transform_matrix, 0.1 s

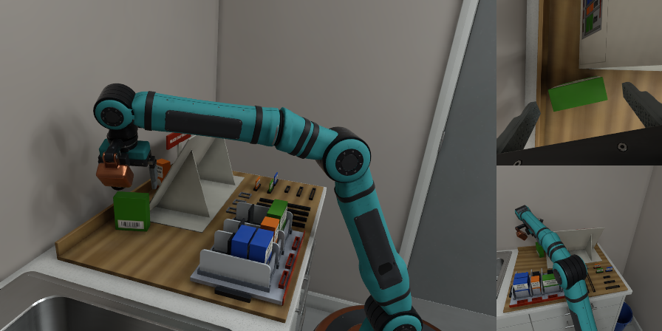R 851 32 152, -1 -30 -96, -100 1 1, 108. Base. Camera 560 901 554, -1 -93 -36, -100 -1 6
matrix: -0.009 -1.000 -0.008 0.851 -0.955 0.011 -0.296 0.032 0.296 0.005 -0.955 0.152; gripper: 0.108
base: 0.000 0.000 0.000

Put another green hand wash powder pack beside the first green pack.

matrix: -0.005 -1.000 -0.002 0.855 -0.954 0.006 -0.298 0.031 0.298 0.001 -0.954 0.150
